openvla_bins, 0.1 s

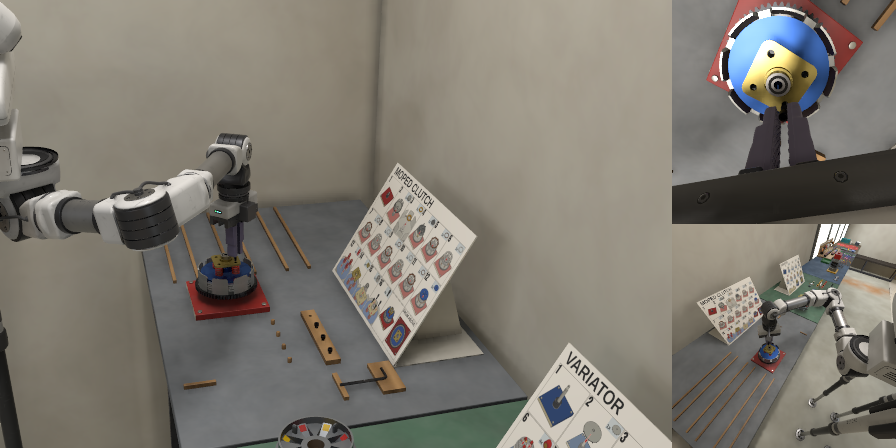R -216 54 1798, -3 92 40, 48 -34 81, 9. Base. Camera 903, 3 -92 -40

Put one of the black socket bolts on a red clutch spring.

128 128 129 130 128 129 16 128 128 128
